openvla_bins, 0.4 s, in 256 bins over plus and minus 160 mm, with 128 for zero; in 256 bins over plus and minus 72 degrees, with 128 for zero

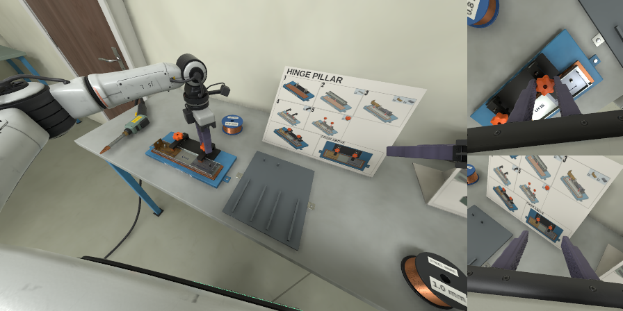R 422 -12 374, -3 -5 100, 100 -4 3, 68. L -102 -35 573, 0 67 74, 49 64 -58, 36. Base. Head 12 48. Camera 1334, 0 -67 -74

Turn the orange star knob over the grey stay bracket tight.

128 128 128 128 128 128 135 128 128 128 128 183 189 1 128 128 128 128 128
